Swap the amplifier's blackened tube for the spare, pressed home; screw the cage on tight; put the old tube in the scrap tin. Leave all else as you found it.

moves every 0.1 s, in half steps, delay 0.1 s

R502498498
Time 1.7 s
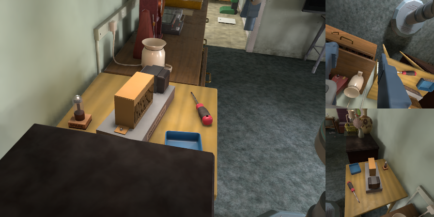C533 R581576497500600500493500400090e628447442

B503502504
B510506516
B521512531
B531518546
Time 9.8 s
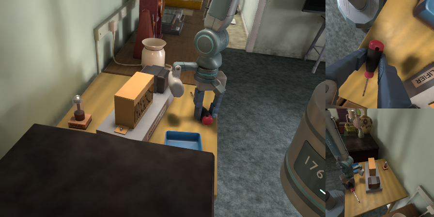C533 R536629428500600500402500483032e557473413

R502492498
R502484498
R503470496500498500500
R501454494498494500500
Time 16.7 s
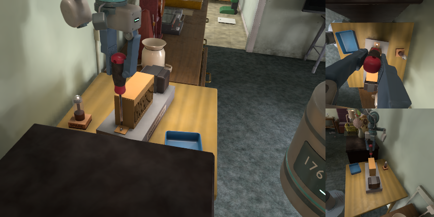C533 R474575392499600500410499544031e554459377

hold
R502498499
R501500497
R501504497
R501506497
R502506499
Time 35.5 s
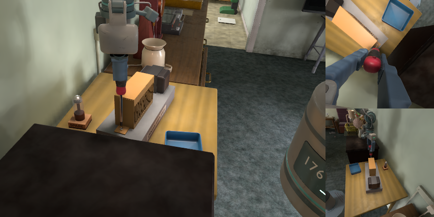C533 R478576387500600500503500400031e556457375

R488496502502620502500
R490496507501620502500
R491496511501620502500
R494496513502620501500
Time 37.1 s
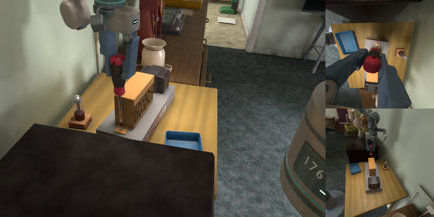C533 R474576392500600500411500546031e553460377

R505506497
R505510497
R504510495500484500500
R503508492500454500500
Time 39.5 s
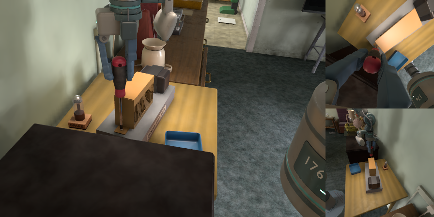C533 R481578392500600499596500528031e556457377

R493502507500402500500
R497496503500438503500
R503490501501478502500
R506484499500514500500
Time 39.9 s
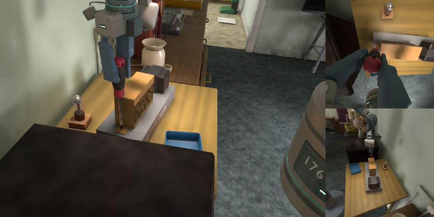C533 R479578394500600500550500587031e555458378

R509482495500550500500
R510488494500586500500
R512494489500608500500
R512498487500616500500
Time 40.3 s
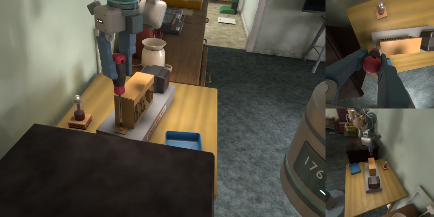C533 R480576394500600500573500568031e557457378

R509496485500618500500
R506496483500620500500
R502496482500620498500
R500496484502618500500
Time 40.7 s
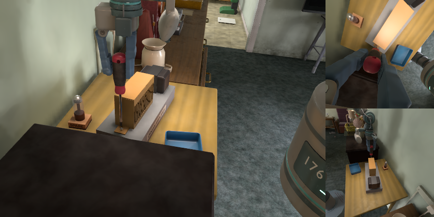C533 R481576391500600500599500489031e558456376

R495496487502618499500
R493496488501620502500
R490498490499620501500
R489496491499620502500
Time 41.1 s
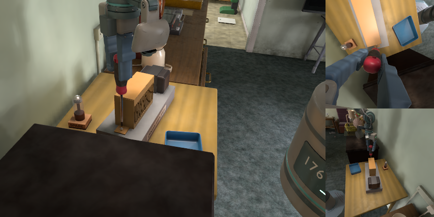C533 R480576388500600500555500417031e557456375

R489496496502620501500
R488496498502620500500
R488498501500620500500
R489496505501620502500
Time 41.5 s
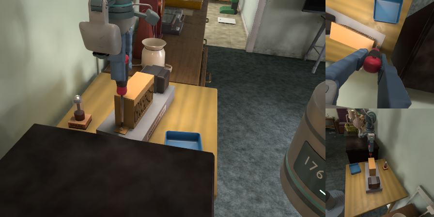C533 R477576387500600500471500404031e555458375

R492496509501618502500
R492496510501618501500
R495498511502620501500
R498498514503620499500
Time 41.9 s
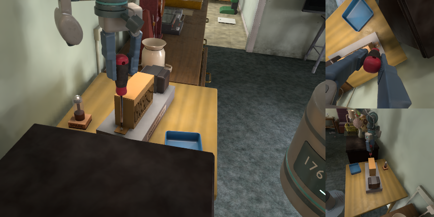C533 R474576389500600499408499461031e554459376

R501496514502606500500
R502494510500584500500
R505494505500554500500
R503496501502524499500
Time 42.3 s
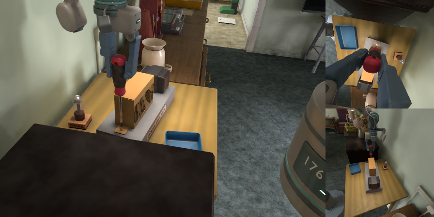C533 R474576392500600500407500536031e554460377

hold
R504496498500500500500
hold
hold
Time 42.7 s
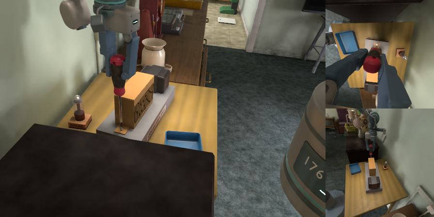C533 R474576392500600500411500545031e553460377

hold
R502500499
R502504499
R504508498
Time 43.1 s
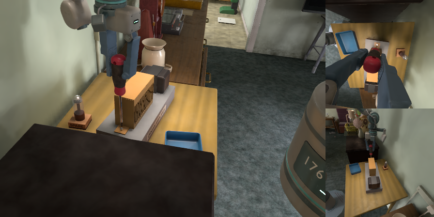C533 R474576392500600500411500545031e553460377

R504510498500494500500
R502508495500470500500
R502506490500440500500
R504504488500410500500
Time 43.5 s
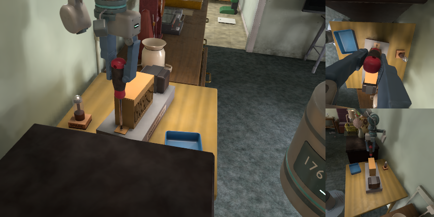C533 R474578392500600500407500537031e553461377

R507504486498390501500
R509504485498380500500
R512504486500380500500
R515504489500380500500
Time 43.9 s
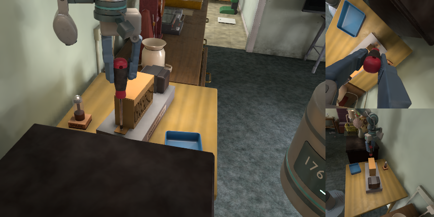C533 R474578389499600500406499465031e553460376

R517504492498378499500
R517504494499378499500
R518506496502380499500
R519506500502380499500
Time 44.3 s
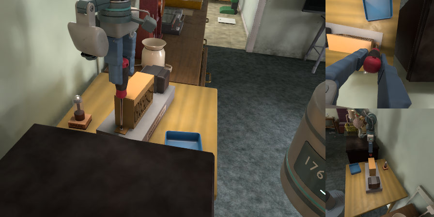C533 R476578387499600499458499409031e554459375

R519504504500378500500
R517504508500378500500
R516504510500380500500
R512504512500380500500
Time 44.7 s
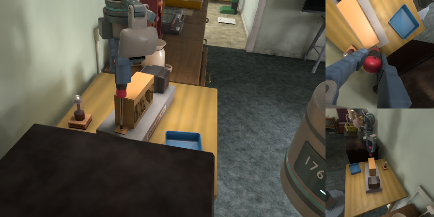C533 R480578388500600499552500415031e556457375

R509504514500380500500
R504504514500380500500
R503504514501380502500
R500504512500378502500
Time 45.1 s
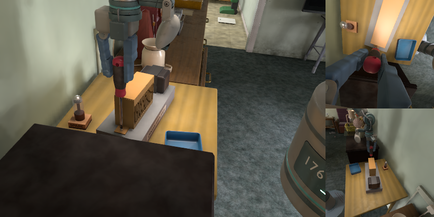C533 R481578391500600499599499485031e557457377

R497504512500378502500
R493504510500380500500
R492504507500390500500
R495498503500420503500
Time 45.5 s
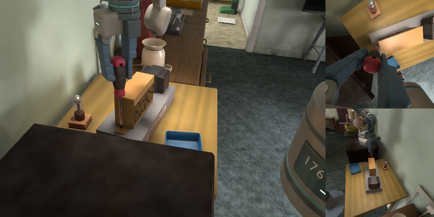C533 R480578394501600500574500567031e556458378

R500492500500458503500
R503486498501498502500
R505482497500530500500
R511486494500568500500
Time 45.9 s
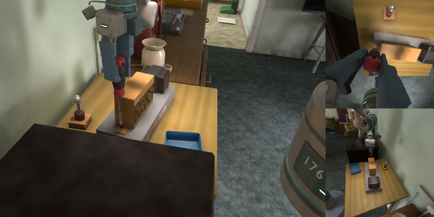C533 R479577394500600500547500588031e556458378

R513492491500600500500
R514496488500614500500
R511496486500618500500
R507496485500618500500
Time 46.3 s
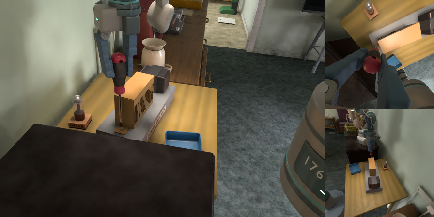C533 R481576393500600500591500542031e558456377

R503496484500618500500
R500496484500620500500
R498496484500620500500
R496498486500620500500
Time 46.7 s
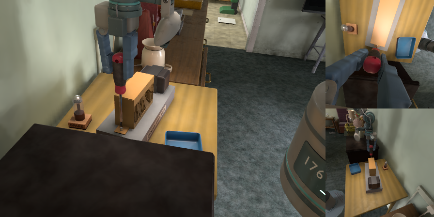C533 R481576390500600500595500468031e558456376

R493498488500620500500
R489496491500618500500
R488496494502618501500
R488496497502620501500
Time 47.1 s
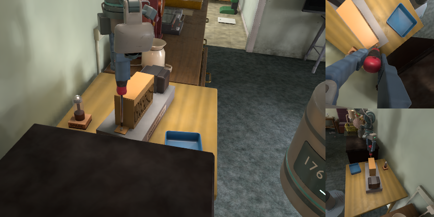C533 R479576387500600499536499407031e557457375

R488496500502620500500
R489496504500620502500
R490498507501620502500
R493496510501620502500
